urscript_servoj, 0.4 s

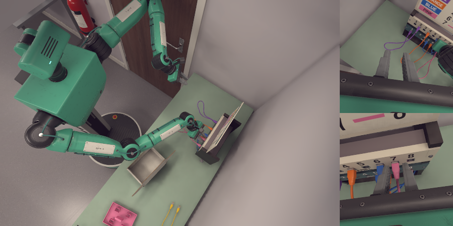R joints 57 -12 -69 46 4 -71 -102, 775 106 181, 69 -17 -71, -25 -97 -1, 23. L joints 119 67 -123 135 47 -71 -91, 551 323 425, 69 13 -71, 19 -98 0, 23. Torso joints 838. Base. Camera 628 -257 1396, -9 35 -93, 94 35 4
servoj([0.9891, -0.2102, -1.1987, 0.8094, 0.0636, -1.2448, -1.7863]) # right
rq_move(201) # right
servoj([2.0758, 1.1650, -2.1529, 2.3520, 0.8181, -1.2367, -1.5957]) # left
rq_move(203) # left
set_torso([0.838])
set_base([0.000, 0.000, 0.0000])

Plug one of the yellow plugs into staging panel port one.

servoj([0.9873, -0.2034, -1.1985, 0.8431, 0.0638, -1.2708, -1.7861]) # right
servoj([2.0763, 1.1654, -2.1528, 2.3532, 0.8180, -1.2375, -1.5955]) # left
set_base([0.000, 0.000, -0.0003])
